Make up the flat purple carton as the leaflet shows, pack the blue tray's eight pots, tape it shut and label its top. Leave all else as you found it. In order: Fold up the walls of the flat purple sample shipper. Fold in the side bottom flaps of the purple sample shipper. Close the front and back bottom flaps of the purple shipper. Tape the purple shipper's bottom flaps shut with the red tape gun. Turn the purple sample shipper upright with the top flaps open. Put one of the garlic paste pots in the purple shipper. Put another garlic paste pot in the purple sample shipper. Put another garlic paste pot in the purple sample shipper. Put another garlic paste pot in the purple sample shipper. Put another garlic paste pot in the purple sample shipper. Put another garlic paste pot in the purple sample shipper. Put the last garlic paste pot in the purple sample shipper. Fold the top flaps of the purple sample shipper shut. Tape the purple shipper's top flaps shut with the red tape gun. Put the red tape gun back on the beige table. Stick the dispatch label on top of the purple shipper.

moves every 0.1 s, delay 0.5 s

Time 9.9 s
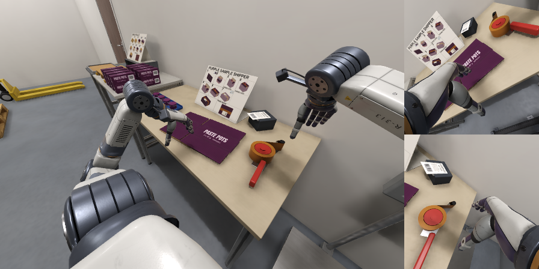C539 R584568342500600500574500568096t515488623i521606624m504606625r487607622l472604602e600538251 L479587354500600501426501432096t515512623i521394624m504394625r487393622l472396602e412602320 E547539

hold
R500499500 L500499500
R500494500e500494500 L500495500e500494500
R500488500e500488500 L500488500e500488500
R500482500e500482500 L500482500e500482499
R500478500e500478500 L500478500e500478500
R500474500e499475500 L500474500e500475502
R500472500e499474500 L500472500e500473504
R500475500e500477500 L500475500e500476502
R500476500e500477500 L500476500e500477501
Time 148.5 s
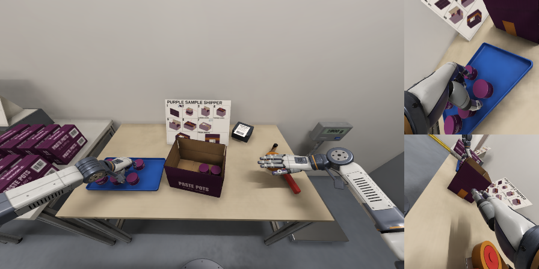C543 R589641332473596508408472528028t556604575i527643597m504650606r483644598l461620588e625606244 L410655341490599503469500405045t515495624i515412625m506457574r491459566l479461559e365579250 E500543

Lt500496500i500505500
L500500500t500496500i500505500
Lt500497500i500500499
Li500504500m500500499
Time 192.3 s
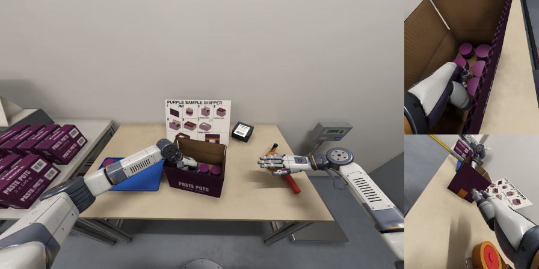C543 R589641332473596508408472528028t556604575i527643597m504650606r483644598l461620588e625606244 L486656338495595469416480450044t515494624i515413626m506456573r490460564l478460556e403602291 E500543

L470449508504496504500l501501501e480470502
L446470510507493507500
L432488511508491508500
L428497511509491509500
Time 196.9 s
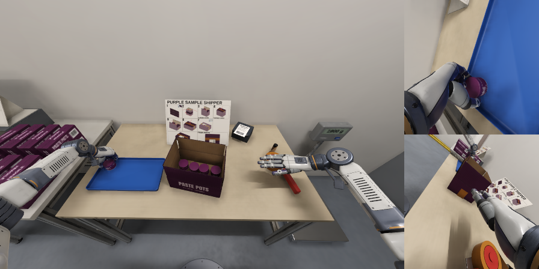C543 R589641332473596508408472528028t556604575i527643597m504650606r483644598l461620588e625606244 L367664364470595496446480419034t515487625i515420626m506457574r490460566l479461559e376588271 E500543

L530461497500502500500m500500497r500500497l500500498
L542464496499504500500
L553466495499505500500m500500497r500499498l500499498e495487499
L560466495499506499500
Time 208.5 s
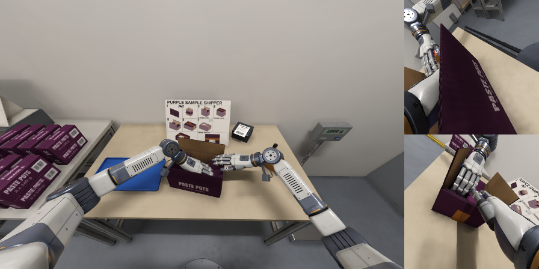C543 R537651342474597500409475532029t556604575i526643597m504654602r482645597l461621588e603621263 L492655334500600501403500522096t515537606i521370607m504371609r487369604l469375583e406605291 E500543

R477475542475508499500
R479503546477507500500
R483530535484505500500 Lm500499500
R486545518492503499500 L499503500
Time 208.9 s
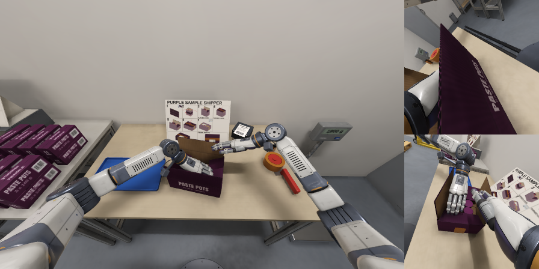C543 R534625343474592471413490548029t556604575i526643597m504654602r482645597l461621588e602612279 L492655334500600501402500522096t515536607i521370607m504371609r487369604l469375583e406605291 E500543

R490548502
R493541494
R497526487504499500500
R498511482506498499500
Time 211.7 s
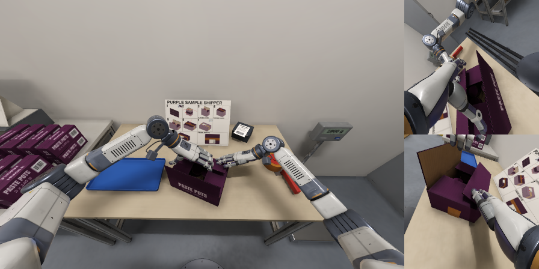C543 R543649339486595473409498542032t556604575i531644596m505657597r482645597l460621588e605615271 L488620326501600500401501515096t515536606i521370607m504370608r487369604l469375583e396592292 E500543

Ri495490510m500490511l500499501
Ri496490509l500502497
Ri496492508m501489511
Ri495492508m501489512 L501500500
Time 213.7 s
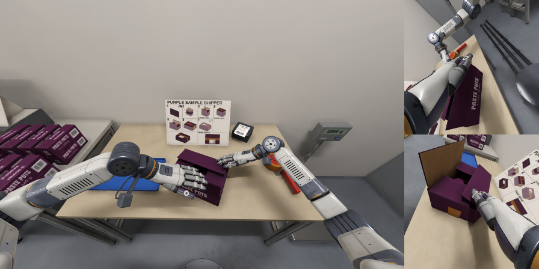C543 R543649340486596474409498541029t555604574i526641599m504655600r482645597l461621588e606615271 L479620303506600501401506491029t557396574i527357597m504348602r483355597l460377585e379591273 E500543

R499511496506500492500i499498502l499502497 L501523504l500499498
R499511496506500492500m503484515 L503508510500500500500
R499511501503498493500 L506498511500499500500
R498510508500495494500i501499501 L507497509500496500500l500499499
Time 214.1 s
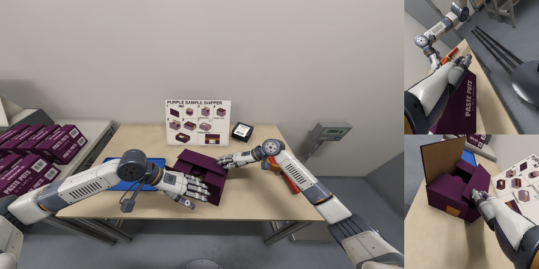C543 R543649340489598484410497543029t555604574i525642598m504654601r482645597l461621588e607615268 L481631299506600500400506506030t555396574i527357597m504346601r483355597l460378586e380595272 E500543

R498510513498493495500i502499501 L507498507500494500500
R497510516497492495500i502500500m502487512 L507499508500494500500l499499498
R496511517496492494500i502502498 L507499508500494500500
R496511517495493494500i501503497 L507500509500493500500
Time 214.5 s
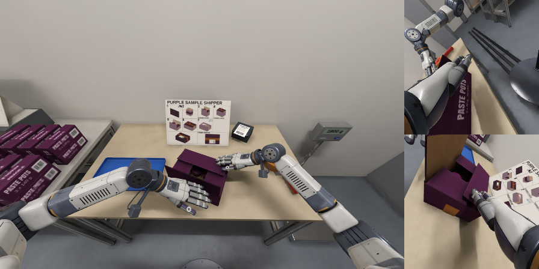C543 R542650340493600497411495544028t555604574i524641599m503653602r482645597l461620589e609616264 L482640300506600500401506509030t555396574i527357597m504346602r483355597l460377586e382599271 E500543

R496511517496494494500m498490509 L506500509499493500500
R496512517496493494500 L507500509499493500500l495498495
R497511513m497491508 L505500509500494500500l495497494
Rm496491508 Ll494497494
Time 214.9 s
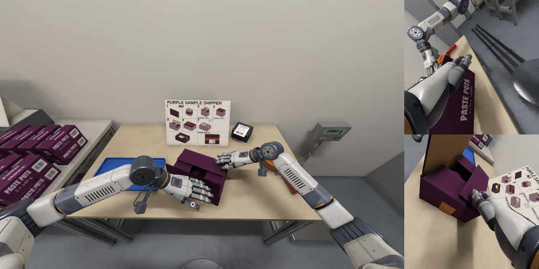C543 R542650345494600501408494538026t555604574i526640600m509649607r482645597l460621588e607616268 L485639303506600500400506502030t555396574i527357597m504346602r483355597l462378587e384600274 E500543

R500510501497499494500t499501500i500498502m497493506 Ll494497493
Rm500496503 Ll493497493
Rt500500501i501497504m501500500 Ll492497493
Ri501497504m502503497 Ll492496493
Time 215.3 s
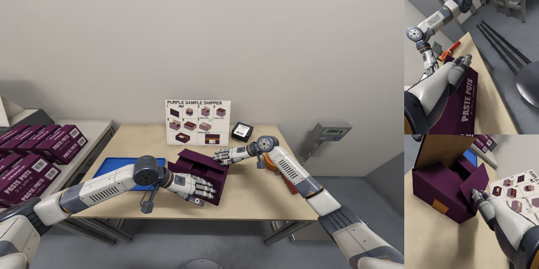C543 R540650351494600500405494529028t555604574i527644595m507650606r482645597l460621588e603615276 L488639305506600501400506494030t555396574i527357597m504346602r483355597l465380589e386602275 E500543

R499501500t501499501m502504496 Ll492497495
R499490500i501495506m503505496l500499501 Ll491495492
R498481494497501497500i501495507m503504497l500502497 Ll491498498
R497481484494506499500i502495507m504504497 Ll491500499
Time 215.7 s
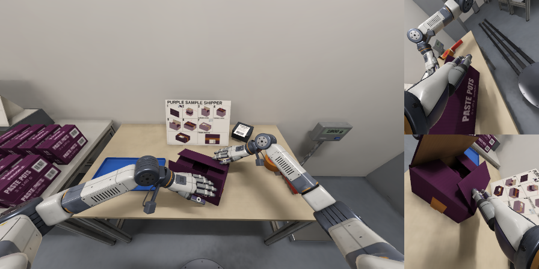C543 R540651352495600498404496528025t555605574i526647592m502643612r482645597l460621588e601614277 L489638306506600501401506492030t555396574i527357597m504346602r483355597l465379586e387602274 E500543

R497487474491511502500i502496505m500504496
R496493468489514503500m499504496 Ll495502502
R496497467488514503500m499503497
R497500467488514504500i503499500 L499502502l496502502
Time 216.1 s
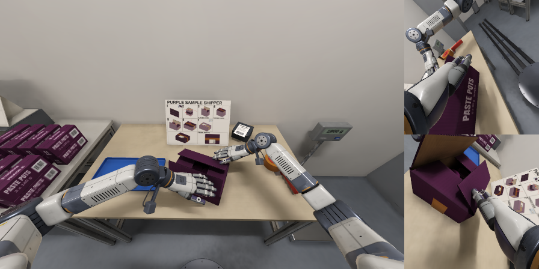C543 R540650352497600498404498528027t555604574i526646594m502646609r482645597l460620589e601613278 L488639305506600501401506492030t555396574i527357597m504346602r483355597l462376582e386602274 E500543

R502506469491511503500i504500500m500501499 Ll497502502
R509515476497505500500i504498502m500502498 Ll497502503
R515522483501499498500m500499500 L497501504
R517525487502497498500i501498502 L492499509498501501500l498503503
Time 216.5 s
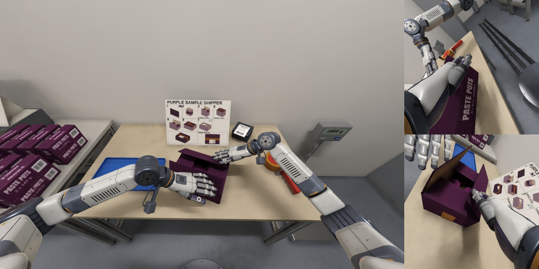C543 R539643343494599487409499541028t555604575i525642599m505652604r482645597l461621588e605613273 L489638306506600502401506492030t555396574i527357597m504346602r483355597l458375581e387602274 E500543

R515521491502497498500i500498502 L487497513499503501500l498502502
R510514495i499499500m500496504r501498503 L485496516499504501500l497503502
Ri498501499m500496505r500496505 L486496516499504501500l497502502
Ri498502498m499496504r500496505 L488497518499504501500
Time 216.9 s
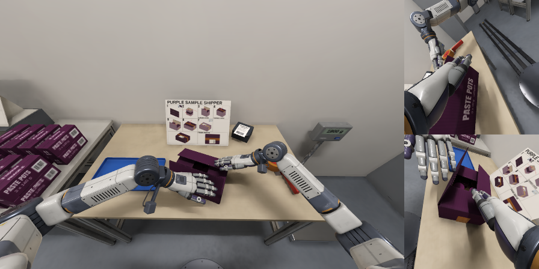C543 R539645330487597479417501555031t556604575i528644596m504656599r482645597l461621588e611615263 L489638306507600502401507492030t555396574i527357597m504346602r483355597l458375582e387602274 E500543

Rm499495505 L491499519499503501500l496502502
Ri499501499m499495504r500495506 L497503520499499500500l495501501
L502508519499495500500
Rm499496503r500494507 L505512519499494501500l494501500
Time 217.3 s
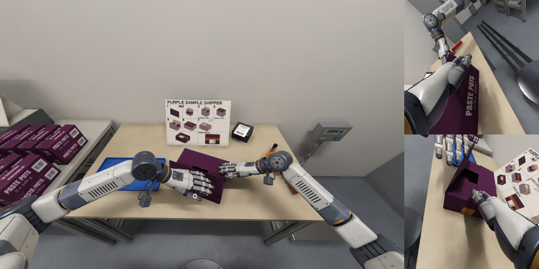C543 R544651327488598483415498553030t556604575i529641599m505656598r482648593l461621588e614615256 L485637309506600502400506497030t555396574i527357597m504346602r483355597l460377585e385600275 E500543

Rm499494506r500493508 L506516517499493501500l494500499
R502506500m499491508r500492509l500499501 L505521516499492501500
Rm499494507r500491510l499502497 L501525514499490501500
Rm499494507r500491510 L494528510499486501500r498501501l496502501e498506492
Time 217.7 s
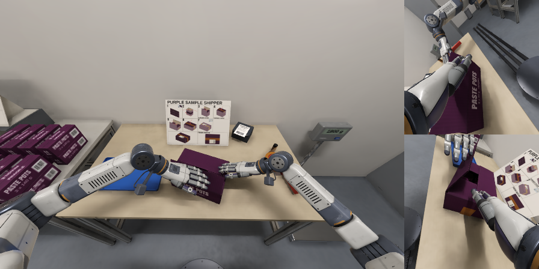C543 R544651327488598483415498553031t556604575i527643597m505657598r482648594l461621588e615615256 L482636315506600501400506503030t555396574i527357597m504346602r483355597l461378586e385598277 E500543

Rr500490511 L490525507499486501500m500499498l498503502
Rm498493508 L490519506m497500500r495504506l498502502
Rt507500495m497492509 L492513506497494504500m496503504r494506508l499504504
Rt508501494m497492510r499488513 L493510506m495504505r493507510l499506507
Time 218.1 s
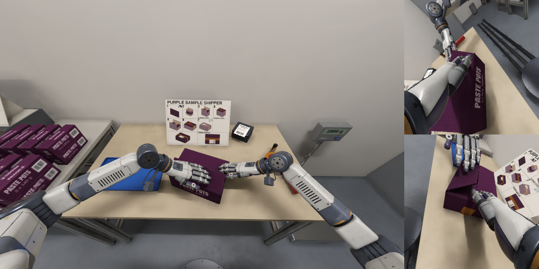C543 R544651327488598483415498552030t556604575i526644597m505655598r482648594l461620589e614615256 L484642321506600502400506495030t555396574i527357597m504346602r484354596l459376584e389601278 E500543

Rt511500494m497491511r499487513 Lm494507508r491507509
R501504501t511501493r499486514l500502497 Lm494507508r490508510l499507508
R504504504m497490512 L494510506495494505500m493506507r490509512l500507508
R508504507t511501492m497489512r499485515 L496511508495493505500m492506507r489511513l500507508
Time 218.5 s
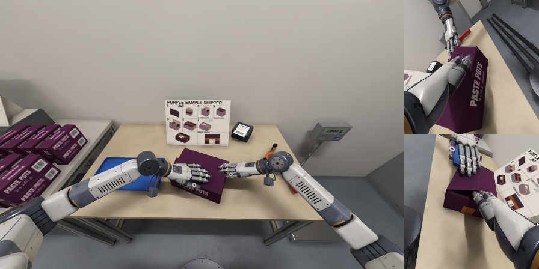C543 R544651327488598484415498553031t548604578i526644597m505656597r483649593l460621588e614615257 L483647323509599504402510484032t555396574i527357597m510342595r489349589l458374580e387602275 E500543

R511504510t512500491m496490511r498485515 L497511509495492505500m492506508r488512513l500506507
R513507510t506499498m495490510r497486513 L500508507m492507508r489511511l501501501
R512508508t502498503r495487512 Lm495507508r492509508l502497497
Rt499499503r494489511 L500504502497497503500
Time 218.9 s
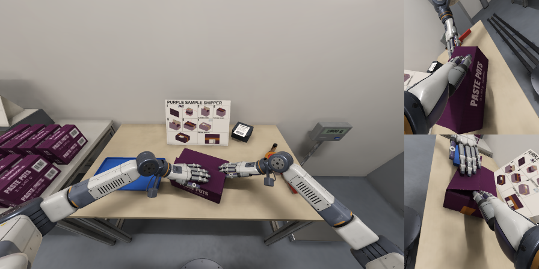C543 R544651327488598485415498552031t548604578i526644597m505657597r483648593l460621588e614615256 L483647323510599505402510485032t555396574i527357597m509343596r489349590l458375582e386602275 E500543

Rm494492508 Lr498505504l501498498
Rt495501501r493489510 L499504503m499503504r500504503l500499499
R505509503496503496500t496501501r493490509 Lm499503503r501503503
Rm494493507r492490509 Lm500504503r502502502
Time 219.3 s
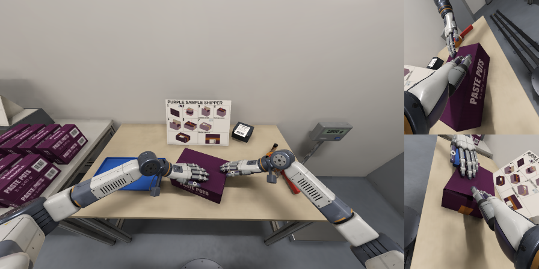C543 R547650329487598484414497551029t561604570i526644597m507653602r487643598l461620588e615614257 L484649325508600504403508479030t555396574i527357597m503347602r479357600l459381589e388603275 E500543

Rr491491508 Lm500505504r502501501
R506509503m493494506r491492507 L495503503499495500500m500501501r503500500
Rr490492507 L486501505501488496500r503499499
Rm493494506r489492507 L485502507502481493500r501499499
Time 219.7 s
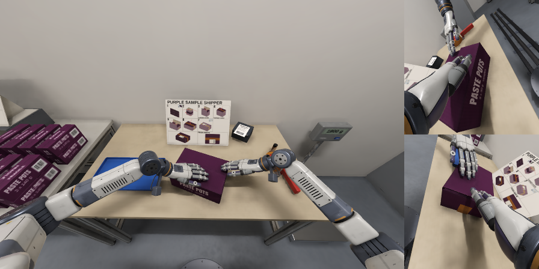C543 R547650330487598484414496550029t558603573i526644597m506652603r487643600l461620588e615614258 L484649325507600503403507478029t555396574i527357597m502349605r476361603l460378585e389603276 E500543

Rm493494506r489492507 L498507509503478492500m499501501r501499499
Rr488492507 L512511509503478492500r501499500
Rm494495505r489493506 L517514508503482494500m499500500r501499499
L514515507502486496500r501497498
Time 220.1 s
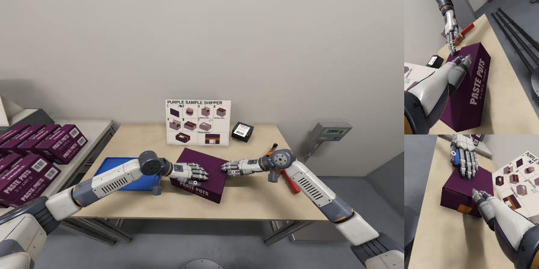C543 R547650330487598485414496550029t556604574i526644597m505652603r487643600l461620588e615614257 L483649325508600503403508476028t555396574i527357597m504349604r478360602l460377585e388603275 E500543

Rm496495505r491493506 L509517504502491497500
R507504502m497495505 L505518501502494498500
R513495500r492493506 L503518500501496499500i499501502m501501501
R518486498m498495505 L503516500500497499500r500499499
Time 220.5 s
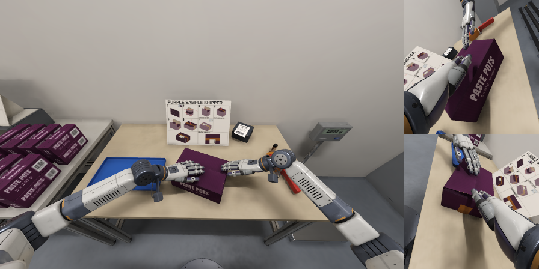C543 R548650330487598485414496550029t556604574i526644597m504652603r484643599l461621588e615614258 L483650328518598511415521452029t555396574i527357597m504348603r481358600l460377585e386607266 E500543

R521477495r495495504 Li498502503r500501500
R519472495m502502499r504503497 L500508499m501503503r500503502
R515476495m504504496r507506494 Li498504505m501503504r500502501
R510484498m504504495r508506495 L499506500498500503500
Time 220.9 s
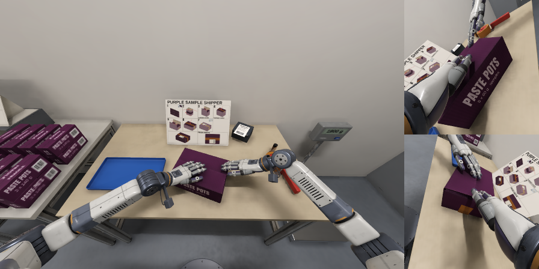C543 R548649330487598485414497551029t556604574i526644597m502653603r479644598l461621588e616614257 L487655329523596518424529441030t555396574i528356595m503347602r482355598l460377585e390614260 E500543

R506492499m502500499r505504497 Li499505505m502504505r501501502
Rm501499500 Li499505505
Rm500503495 Li499504505m502504505
Rl500499501 Li499504505m502505505
